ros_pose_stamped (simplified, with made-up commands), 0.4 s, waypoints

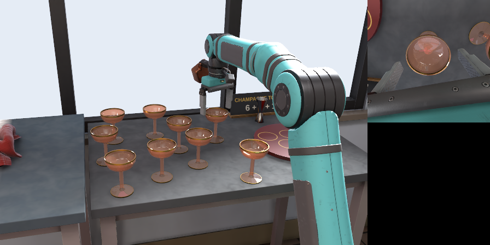R 813 -308 126, 0 0 -100, 0 100 0, 110. Camera -122 536 600, 74 -55 -39, -59 -80 1
pose: {position: {x: 0.8127, y: -0.3083, z: 0.1264}, orientation: {x: 0.000, y: -1.000, z: -0.002, w: 0.001}}
gripper: {position: 0.1100}

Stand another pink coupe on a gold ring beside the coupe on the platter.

pose: {position: {x: 0.8126, y: -0.3084, z: 0.1064}, orientation: {x: 0.000, y: -1.000, z: 0.000, w: 0.001}}
